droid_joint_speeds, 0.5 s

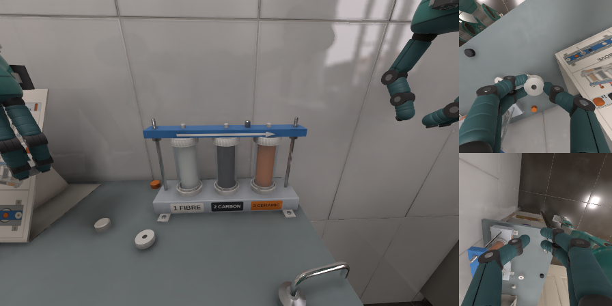R joints 94 80 -73 115 -76 89 44, 401 -262 1043, 0 -1 -100, -98 -21 0, 16, tips 0 -17 145, 12 16 147, -12 16 147. L joints 75 75 -62 108 -87 88 108, 435 290 966, 0 -1 -100, 52 86 -1, 22, tips 0 19 145, 12 -20 146, -12 -19 146. Torso joints 485. Base. Camera 201 -4 1077, 92 -4 -39, -5 -100 0

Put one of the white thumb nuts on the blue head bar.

[0.00, 0.00, 0.00, 0.00, 0.00, 0.00, 0.00, 0.87, 0.000, 0.000, 0.000, 0.000, 0.000, 0.000, 0.000, 0.000, 0.000, 0.53, -0.63, -0.08, -0.70, 0.07, 0.30, 1.28, 0.95, 0.000, 0.000, 0.000, 0.000, 0.000, 0.000, 0.000, 0.000, 0.000, -0.001, 0.000, 0.000, 0.000]
